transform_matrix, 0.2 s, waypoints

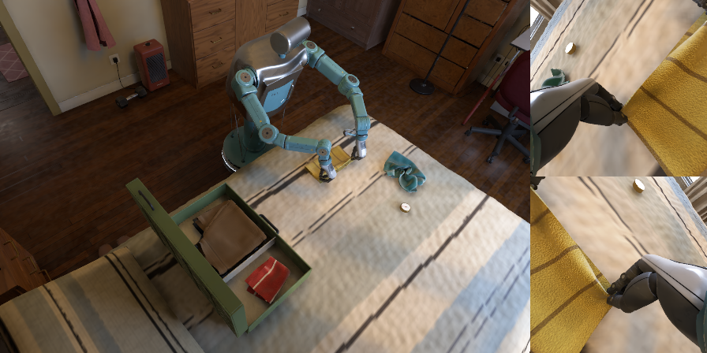R 688 -126 27, -31 -4 -95, 94 13 -31, 0, tips 16 33 124, 25 44 124, 5 46 124. L 693 120 26, -30 7 -95, -93 20 31, 0, tips 15 -44 125, 21 -54 127, 5 -43 124. Base. Camera 1229 -1147 1409, -42 45 -79, 66 75 7
right matrix: -0.139 0.942 -0.306 0.688 0.990 0.134 -0.037 -0.126 0.006 -0.308 -0.951 0.027; gripper: 0.000; thumb: 0.016 0.033 0.124; index: 0.025 0.044 0.124; middle: 0.005 0.046 0.124
left matrix: -0.215 -0.929 -0.302 0.693 -0.977 0.205 0.066 0.120 0.001 0.309 -0.951 0.026; gripper: 0.000; thumb: 0.015 -0.044 0.125; index: 0.021 -0.054 0.127; middle: 0.005 -0.043 0.124
base: 0.000 0.000 0.000

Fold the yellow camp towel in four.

right matrix: -0.139 0.942 -0.305 0.689 0.990 0.133 -0.038 -0.126 0.005 -0.308 -0.951 0.026; thumb: 0.017 0.051 0.118; index: 0.019 0.035 0.119; middle: 0.005 0.041 0.122
left matrix: -0.215 -0.929 -0.303 0.694 -0.977 0.204 0.066 0.120 0.001 0.310 -0.951 0.026; thumb: 0.017 -0.064 0.117; index: 0.020 -0.038 0.120; middle: 0.005 -0.040 0.122
